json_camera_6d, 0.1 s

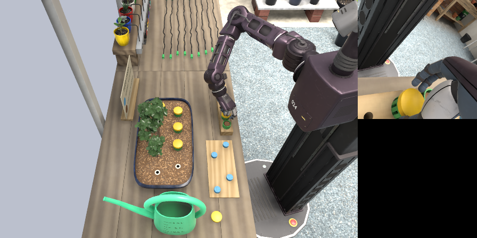R 224 -29 1253, 0 60 80, 71 56 -42, 45, tips 13 10 105, 20 68 105, 5 68 105, -8 34 55, -18 33 49. Base. Camera 1060, -1 -60 -80
{"arm": {"position": [0.224, -0.029, 1.253], "rotation": [0.702, -0.572, 0.425, 0.712, 0.562, -0.420], "gripper": 0.045, "thumb": [0.013, 0.010, 0.105], "index": [0.020, 0.068, 0.105], "middle": [0.005, 0.068, 0.105], "ring": [-0.008, 0.034, 0.055], "little": [-0.018, 0.033, 0.049]}, "base": [0.000, 0.000, 0.000]}

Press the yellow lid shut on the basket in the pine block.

{"arm": {"position": [0.223, -0.036, 1.243], "rotation": [0.702, -0.572, 0.425, 0.713, 0.562, -0.420], "gripper": 0.028, "thumb": [0.013, 0.020, 0.105], "index": [0.020, 0.057, 0.105], "middle": [0.005, 0.058, 0.105], "ring": [-0.008, 0.034, 0.056], "little": [-0.018, 0.033, 0.050]}, "base": [0.000, 0.000, 0.000]}
